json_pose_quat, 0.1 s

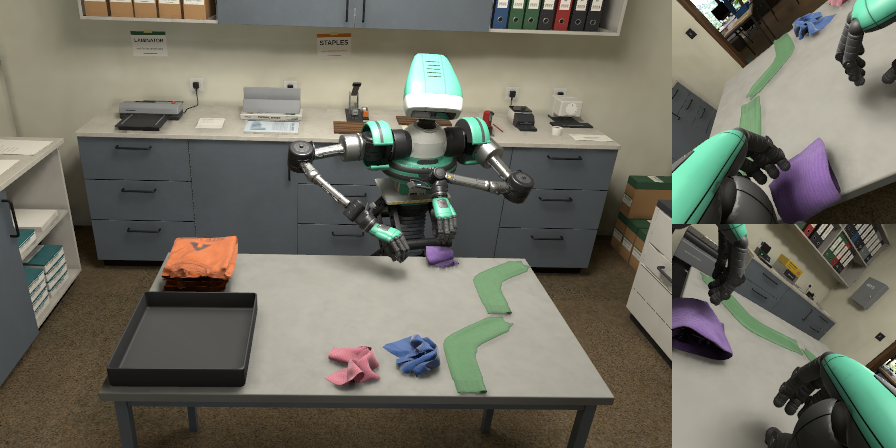R 487 -243 55, 26 28 -93, 62 69 38, 21, tips 15 29 124, 21 65 125, 4 65 125, -13 65 122, -28 68 110. L 409 -67 80, 9 -1 -100, -99 7 -9, 53, tips 15 -13 125, 21 -81 125, 4 -81 125, -13 -81 122, -28 -84 109. Base. Camera 2092 -903 1012, -87 23 -44, 25 97 3
{"right": {"position": [0.487, -0.243, 0.055], "rotation": [0.072, 0.353, 0.915, 0.179], "gripper": 0.021, "thumb": [0.015, 0.029, 0.124], "index": [0.021, 0.065, 0.125], "middle": [0.004, 0.065, 0.125], "ring": [-0.013, 0.065, 0.122], "little": [-0.028, 0.068, 0.110]}, "left": {"position": [0.409, -0.067, 0.080], "rotation": [0.027, -0.680, 0.732, -0.034], "gripper": 0.053, "thumb": [0.015, -0.013, 0.125], "index": [0.021, -0.081, 0.125], "middle": [0.004, -0.081, 0.125], "ring": [-0.013, -0.081, 0.122], "little": [-0.028, -0.084, 0.109]}, "base": [0.000, 0.000, 0.000]}

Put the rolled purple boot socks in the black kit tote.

{"right": {"thumb": [0.015, 0.030, 0.124], "index": [0.021, 0.065, 0.126], "middle": [0.004, 0.065, 0.126], "little": [-0.028, 0.067, 0.109]}, "left": {"position": [0.402, -0.067, 0.064], "rotation": [0.023, -0.680, 0.732, -0.030], "gripper": 0.058, "thumb": [0.015, -0.010, 0.125], "index": [0.021, -0.083, 0.125], "middle": [0.004, -0.084, 0.125], "ring": [-0.013, -0.084, 0.122], "little": [-0.028, -0.086, 0.109]}}
